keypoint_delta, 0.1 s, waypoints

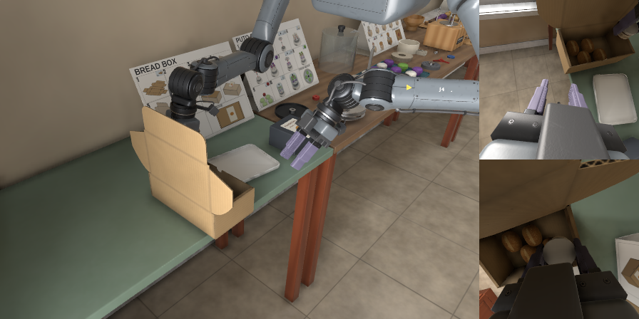R -158 598 907, -14 98 -10, -63 -1 78, 56. L 139 549 825, -59 76 -27, -41 1 91, 43. Camera 1520, 1 56 83, 100 -1 0

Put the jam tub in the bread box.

R488573478508499504500501484 L500501500498498500499498500
